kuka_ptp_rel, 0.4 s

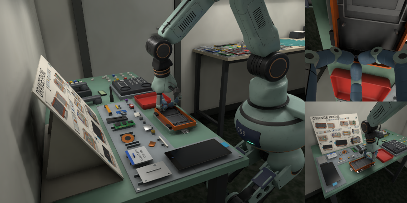R joints 6 13 110 -10 55 25, 383 -83 23, -18 -14 -97, 90 -43 -10, 8, tips 0 -12 132, 11 7 132, -10 6 132. Torso joints 119. Base. Camera 739 673 394, -34 -86 -38, -92 38 -4

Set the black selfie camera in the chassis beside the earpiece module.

PTP_REL {A1 -0.28, A2 -0.02, A3 0.07, A4 -0.03, A5 -0.01, A6 0.30}
GRIP(6.4)
SET_middle({middle_x 1.1, middle_y -1.0, middle_z -0.1})
